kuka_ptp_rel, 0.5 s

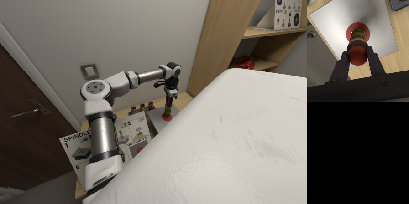R joints 19 107 92 88 73 88 -160, 489 -498 263, 0 0 -100, 81 -58 0, 34. Torso joints 685. Base. Camera 227 -62 704, 51 -56 -66, -74 -67 0

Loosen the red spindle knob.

PTP_REL {A1 0.00, A2 -0.07, A3 -0.09, A4 0.00, A5 -0.05, A6 -0.08, A7 0.21}
GRIP(44.5)
